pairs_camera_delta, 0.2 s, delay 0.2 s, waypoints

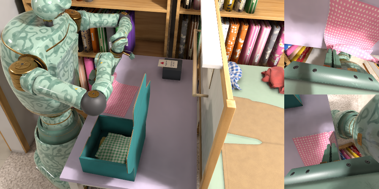R -220 -8 1269, -25 68 68, -95 -31 -4, 3. L -167 -126 1404, -24 70 67, -25 62 -74, 3. Base. Camera 944, 0 -75 -66

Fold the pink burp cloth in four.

R: position x=+29 y=+10 z=-2 rotation rx=-0.3 ry=-0.5 rz=-0.1 grip=+3 | L: position x=+29 y=+9 z=+0 rotation rx=-0.7 ry=+1.9 rz=-1.1 grip=-3 | base forward=+0 left=+0 turn_left=+0.0
